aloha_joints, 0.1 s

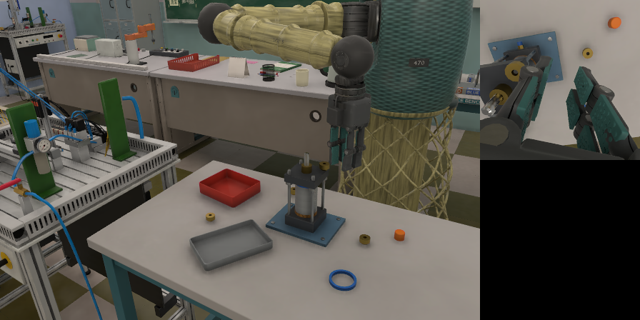R joints 99 51 79 106 -86 -85 103, 730 -237 204, 0 0 -100, 75 66 0, 30. Torso joints 678. Base. Camera 1600 -281 607, -88 -21 -43, -21 98 -5
[1.728, 0.893, 1.386, 1.854, -1.495, -1.484, 1.794, 0.27, 0.678, 0.000, 0.000, 0.000]

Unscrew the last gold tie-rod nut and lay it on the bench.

[1.752, 0.950, 1.392, 1.895, -1.479, -1.516, 2.239, 0.27, 0.678, 0.000, 0.000, 0.000]
